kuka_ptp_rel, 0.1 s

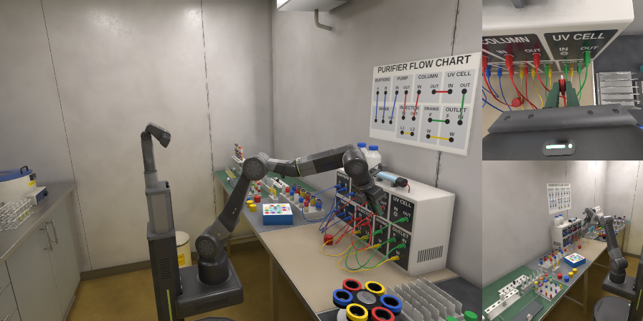R joints 35 38 34 17 83 -35, 620 -391 237, 49 1 -87, 3 -100 0, 13. Torso joints 306. Base. Camera -123 -1185 683, 27 93 -23, 96 -29 -4

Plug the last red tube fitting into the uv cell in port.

PTP_REL {A1 -0.49, A2 0.75, A3 -0.65, A4 -0.70, A5 -0.45, A6 0.97}
GRIP(0.0)
